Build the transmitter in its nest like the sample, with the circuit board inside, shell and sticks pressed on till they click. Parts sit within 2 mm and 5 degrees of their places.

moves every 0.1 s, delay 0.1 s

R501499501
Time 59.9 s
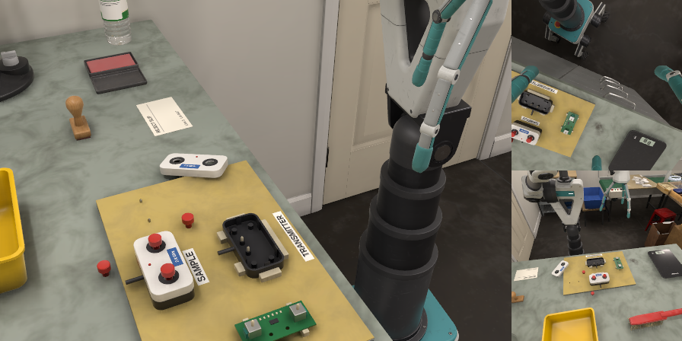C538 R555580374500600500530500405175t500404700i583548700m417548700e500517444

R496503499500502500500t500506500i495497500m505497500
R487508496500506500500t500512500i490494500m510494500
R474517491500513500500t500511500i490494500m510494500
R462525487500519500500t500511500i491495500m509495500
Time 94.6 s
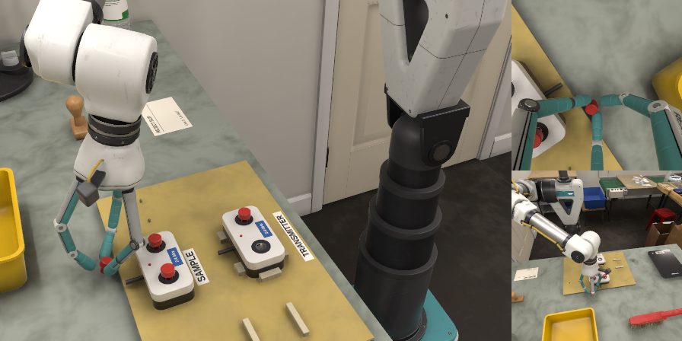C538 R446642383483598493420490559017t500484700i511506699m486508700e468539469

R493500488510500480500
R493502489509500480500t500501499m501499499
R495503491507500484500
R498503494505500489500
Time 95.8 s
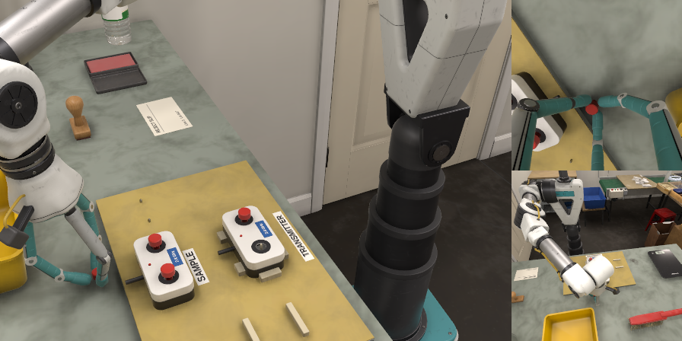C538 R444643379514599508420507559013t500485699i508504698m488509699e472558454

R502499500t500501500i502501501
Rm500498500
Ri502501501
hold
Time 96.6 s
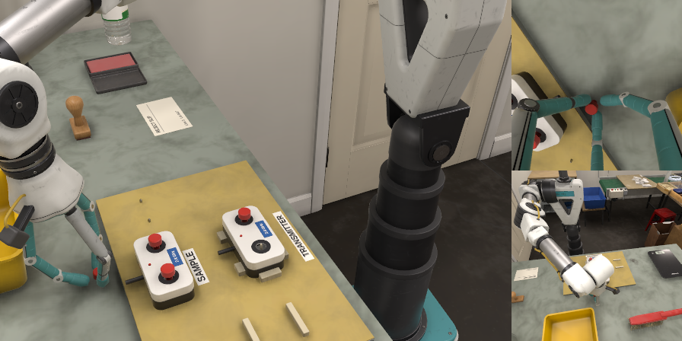C538 R444643379514599508420507559017t500484700i511506699m487508700e472558454

hold
Rt500499500m499500500
Rt500498500i501501500m499501500
Rt500498500i502501500m498501500
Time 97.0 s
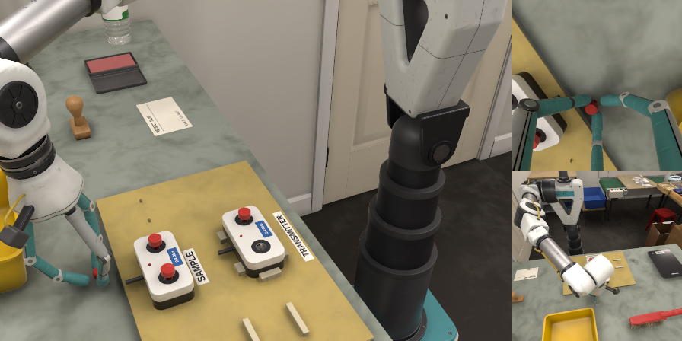C538 R444643379514599508420507559018t500483700i511506699m486509700e472558454

Rt500497500i503502500m498501500
Rt500496500i506503500m496502500
hold
hold
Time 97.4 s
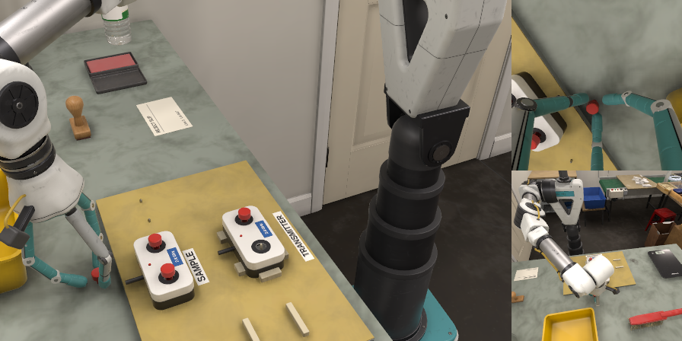C538 R444643379514599508420507559029t500478700i517510699m482511700e472558454

hold
R502498501500500501500
R504497502498500504500
R506496503496500508500
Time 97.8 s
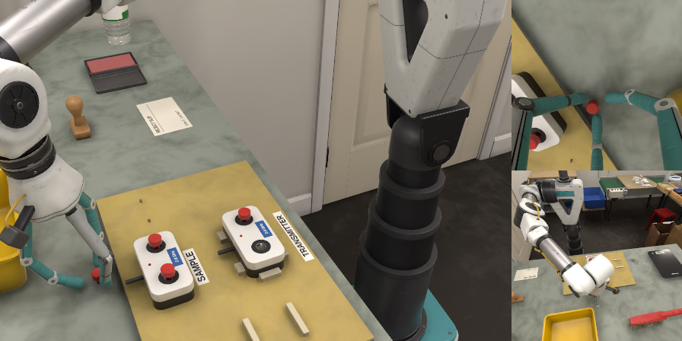C538 R444643379513599508420506559030t500478700i518510699m481511700e471557455

R508495504494500511500
R509495504493500511500i501501501
R507496503495500508500
hold
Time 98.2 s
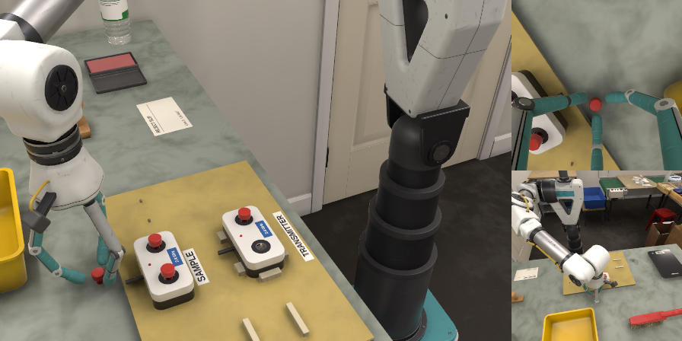C538 R446642380501600501419500559031t500478700i519511700m481511700e468548464

hold
hold
R502499499
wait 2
R501500498t500504500i497498500m503498500
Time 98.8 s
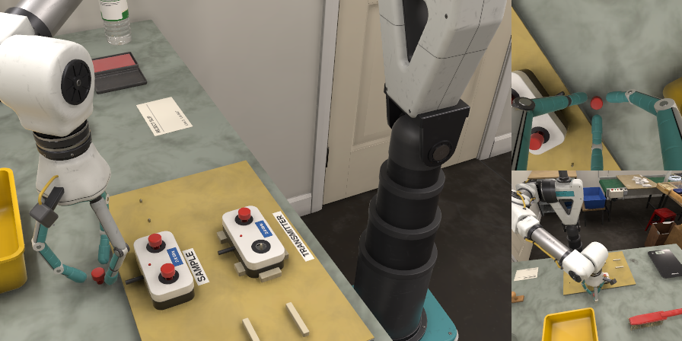C538 R446642380500600500419500559031t500478700i519511700m481511700e467547464

R501502498t500506500i495497500m505497500
R501502498t500506500i495497500
Rt500505500i495497500m504497500
Rt500506498i493496498m506496498
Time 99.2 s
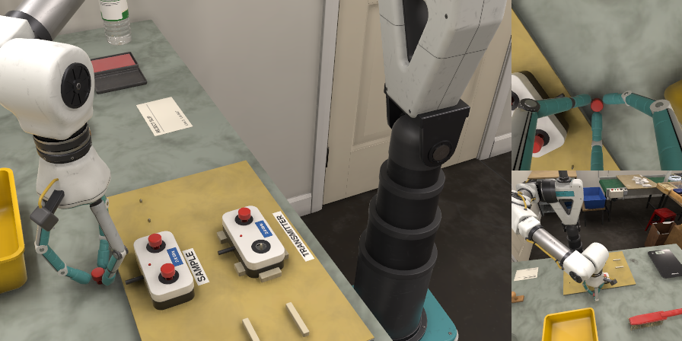C538 R446643380500600500419500559017t500485700i513508700m487508700e468548464

Rt500501500i498499500m502499500
Rm501499500
hold
Ri499499499m502499499
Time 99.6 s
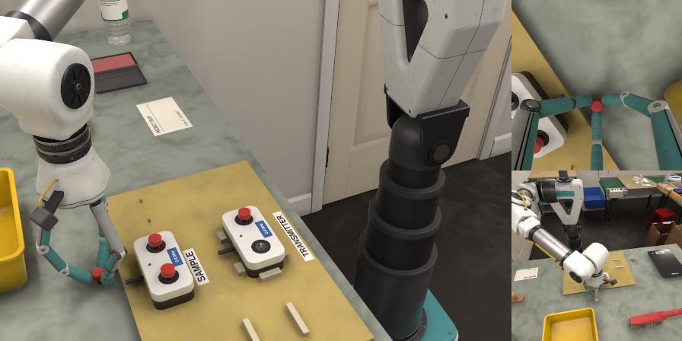C538 R446643380500600500419500559016t500486700i512507700m487507700e468548464

Rt500502499
R501493499i498499499
R502483500m502499500
R510470500
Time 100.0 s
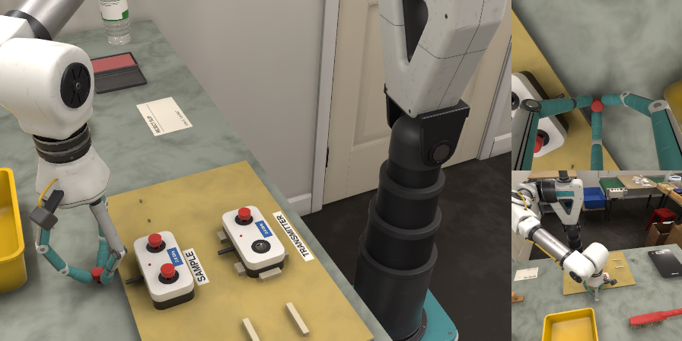C538 R446641379500600500419500559015t500486699i512507700m488507700e468547464

R523460502m503498500e505471507
R539458503m503498499
R552464505i497499499
R561474506t500502500
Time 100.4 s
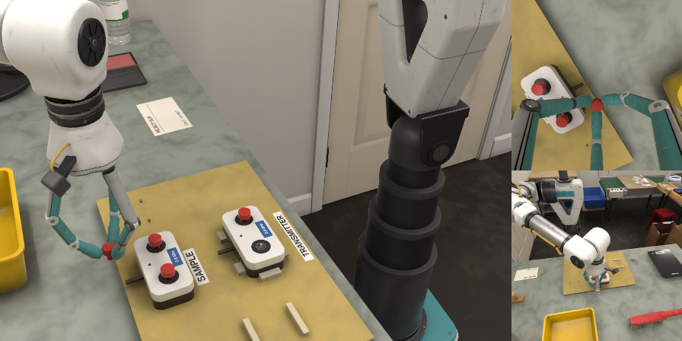C538 R456628381499600500419500559015t500486699i512507700m488507700e470536467

R565484507i497498499m503498499
R567490506e509477503
R568496507e510480499
R568500506t500502499e511482496
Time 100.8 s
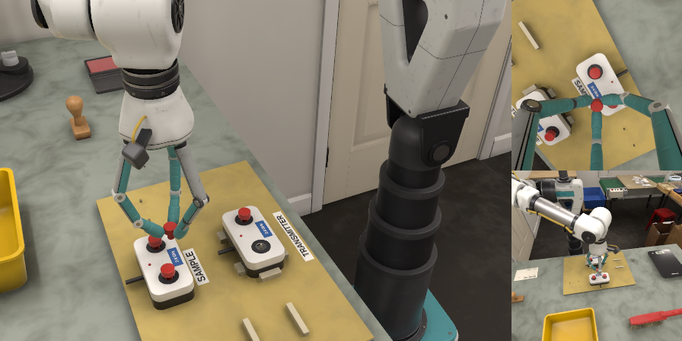C538 R477624383499600500419499559015t500486700i512507700m488507700e473527469

R568505507i497498499m504498498e511487492
R559509506e510492490
R546513504i496498499e508497489
R529512503
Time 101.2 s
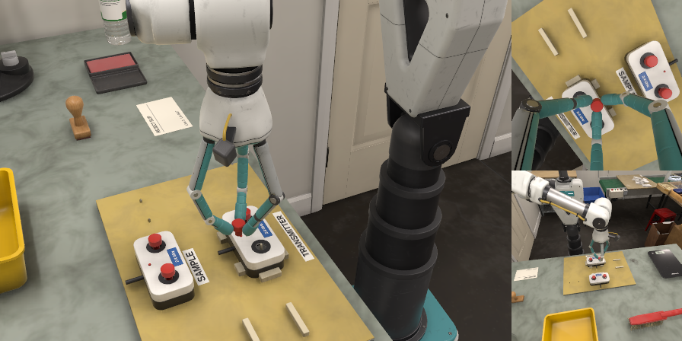C538 R497627385499600500419499559015t500486700i512506700m488507699e477522466

R515508501t500503499
hold
hold
hold
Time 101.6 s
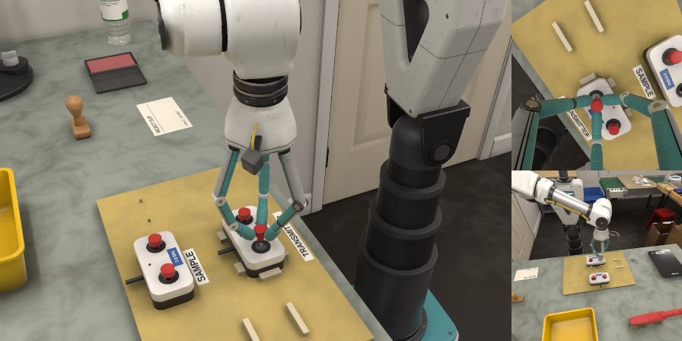C538 R501629386500600500419500559014t500487699i512507700m488507699e477523465

hold
R501502499i495498499
R501505499m504497499
R502507499
R502507499
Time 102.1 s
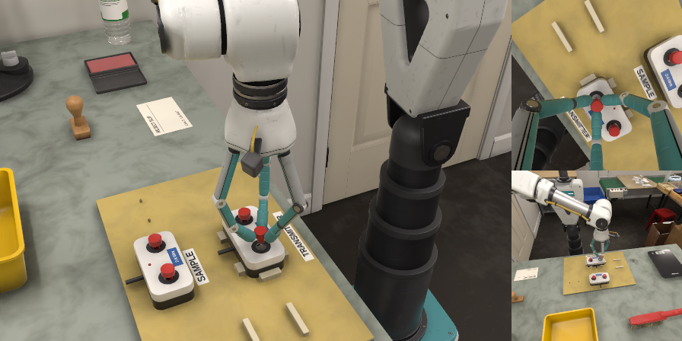C538 R501630386500600500419500559014t500487699i511507700m488507700e477523464

R502507500i496498498
R501507500m505498499
R501508500
R501509500t500503500
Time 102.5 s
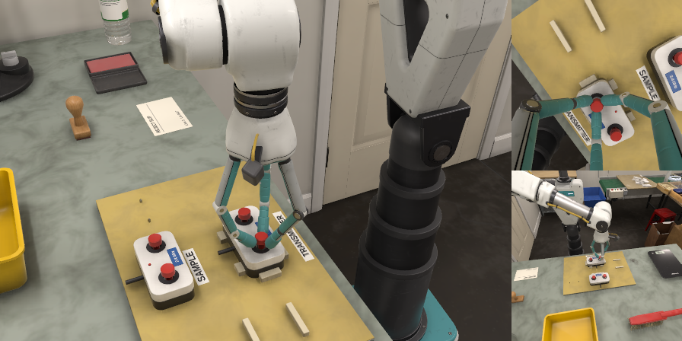C538 R501633386500600500419500559014t500487699i511507699m488507700e477525464

R501510500m505497498
R501511500
R501509500t500503499
Rm505497499
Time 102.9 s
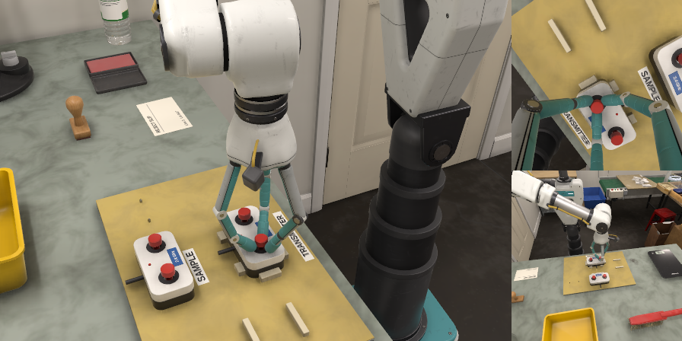C538 R501634386500600500419500559014t500487699i512507699m489507699e476526463

hold
Ri495497499
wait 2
R501510500
R501512500t500502500i495497500
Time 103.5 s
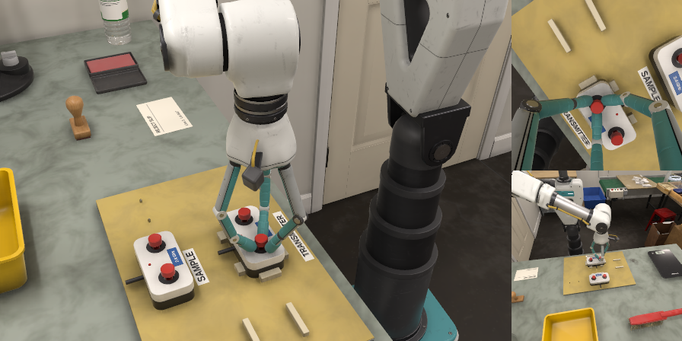C538 R501634386500600500419500559014t500487699i512507699m489507699e476526463

hold
hold
R501508499t500498500i499498500m501499500
R501504499500500500500t500492500i504501500m496501500
R502501499t500491501i505502501m495503501
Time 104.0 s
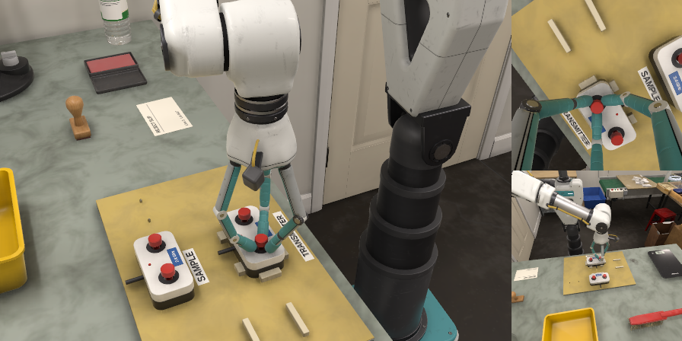C538 R501634386500600500419500559014t500486699i512507699m488506699e476526463

R502499499t500490501i506503501m494504501
R502497500t500492501i507504501m493504501
R502496500t500494501i507504501m494503501
R501493500t500499501m496502501
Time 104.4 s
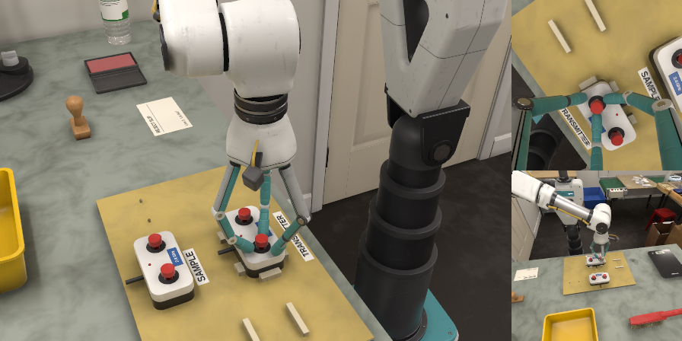C538 R501634385500600499419500559031t500476699i518510699m482510699e476526464

R501489500t500503500i500501500m500500501
R501479500i498499500m501500500
R501471500501500500500e505486506
R501474500t500501500
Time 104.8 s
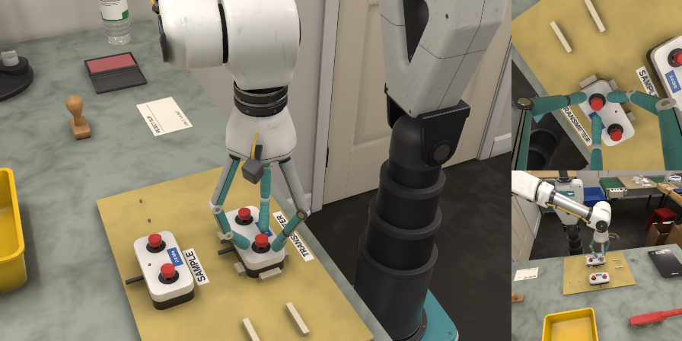C538 R501630386500600499419500559031t500478700i519511700m481511700e477523465

hold
hold
hold
hold
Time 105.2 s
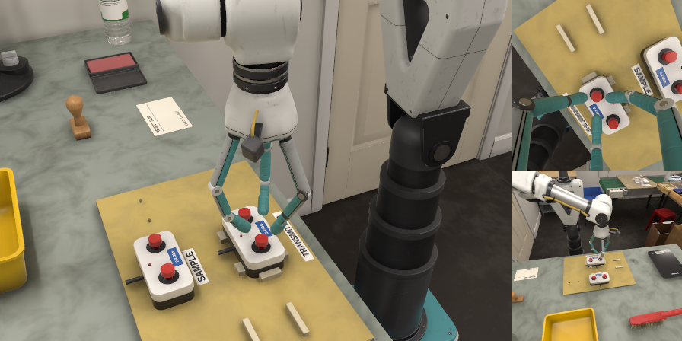C538 R501625386500600500419500559030t500478700i518511700m481511700e478521466

hold
R497500503
R492502506
R489504508
R490505507
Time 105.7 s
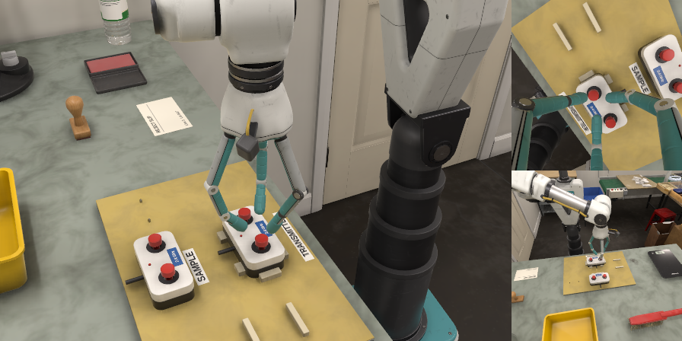C538 R499625387500600500419500559030t500478700i518511700m481511700e477521468

R494504504
hold
hold
hold
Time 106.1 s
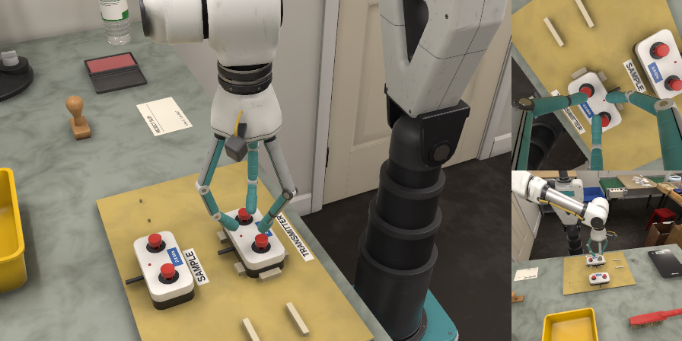C538 R497626389500600500419500559030t500478700i518511700m481511700e476522469

R501499500
hold
R501502500
R502507499
R502511499500500501500
R502513499
R502512500
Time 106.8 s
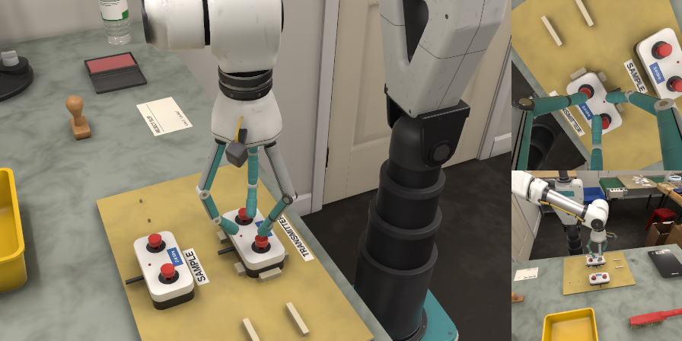C538 R497629389500600500419500559030t500478700i518511700m481511700e475523468

R502511500
R501511500
hold
Rt500496502
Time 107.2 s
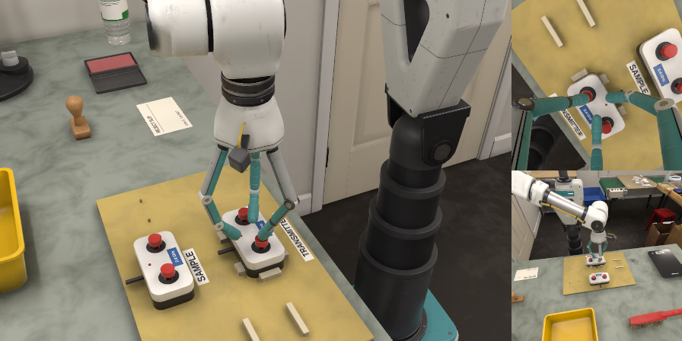C538 R498630388500600499419501559028t500482698i518511700m481511700e475524468

hold
R499509501t500494503
hold
R499507501t500490504i503502500m497501500
R499499501t500482504i508505500m492504500
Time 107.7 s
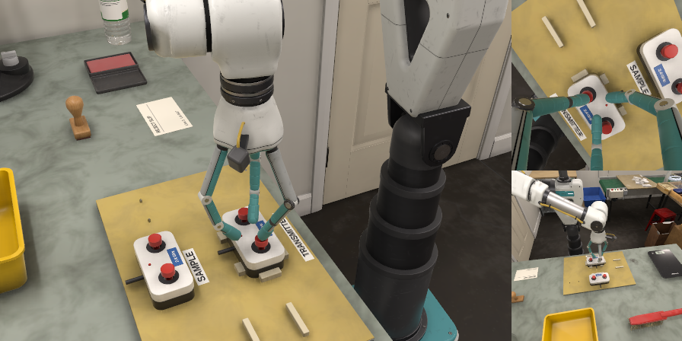C538 R498630388501600499419501559028t500482698i518511700m481511700e474524468

R500489501t500474503i512507500m488507500
R501474500t500467501i514508500m486508500
R503458499t500482499e508479509
R502448499t500501499e509476512
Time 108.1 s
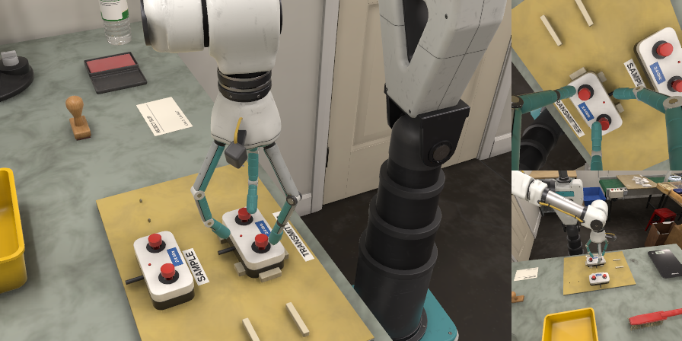C538 R497626388500600500419500559071t500450700i533519700m467519700e476521470

R502449500t500509500e509478511
R502464500t500508500e505486509
R501481500e502494504
Re500499501
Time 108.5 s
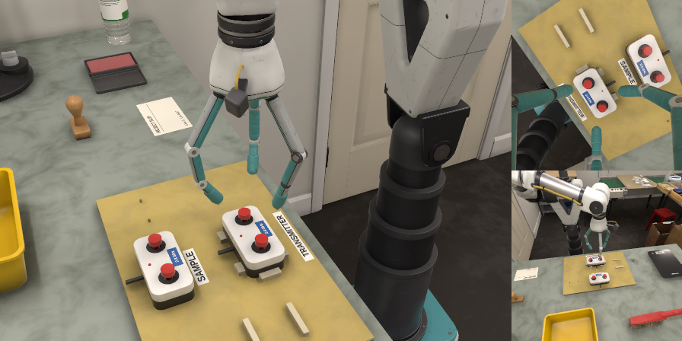C538 R497611389499600500419500559070t500458700i535521700m464520700e478515473

hold
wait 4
R501500498
hold
hold
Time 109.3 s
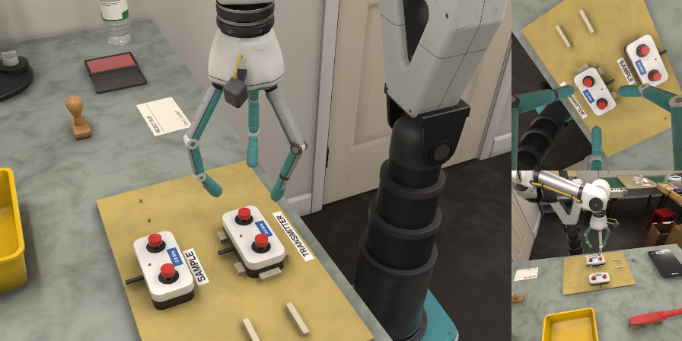C538 R497610389499600500419500559070t500458700i535521700m464520700e478515473

hold
hold
R504509498t500506500i496497500m505498500
R506519496
R509527495t500506500i496497500m505497500
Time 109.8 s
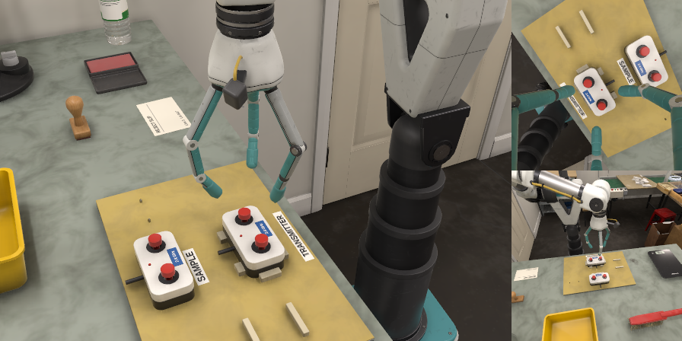C538 R497612388499600500419500559064t500462700i533519700m467519700e478516471

R509529494t500506500i495498500m504497500
R509528494t500506500i495498500m504497500
R508527495t500506500i495498500m505497500
R507521495499500499500t500506500i495497500m505497500e499509492
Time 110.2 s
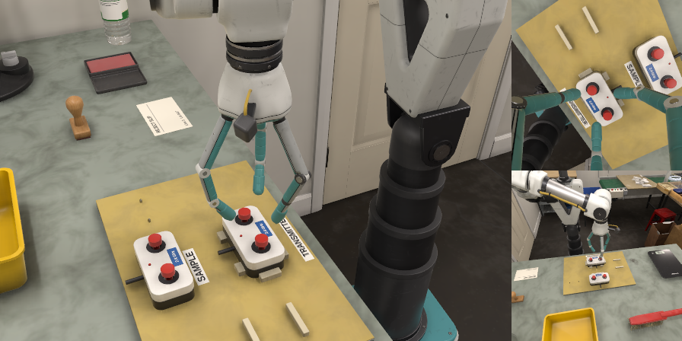C538 R500622386499600500419499559050t500470700i528516700m472516700e477520467

R506516497t500506500i495497500m505497500e499507494
Rt500506500i496497500m505497500
Rt500506500i496497500m505497500
Rt500506500i495497500m505497500
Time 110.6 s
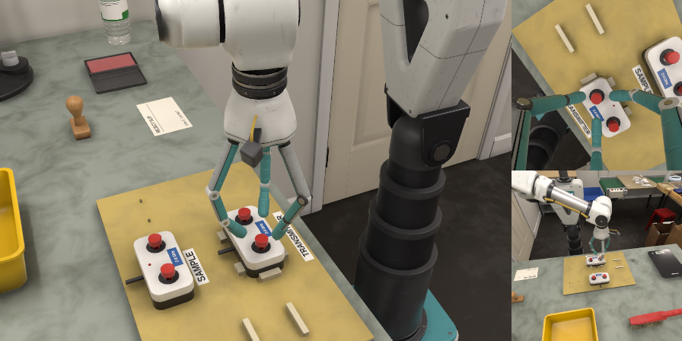C538 R501627386500600500419501559035t500478700i522513700m479512700e477522466

R501500499t500506500i495497500m505497500
Rt500506500i495497500m505497500
Rt500506500i495497500m505497500
Rt500506500i495497500m505497500
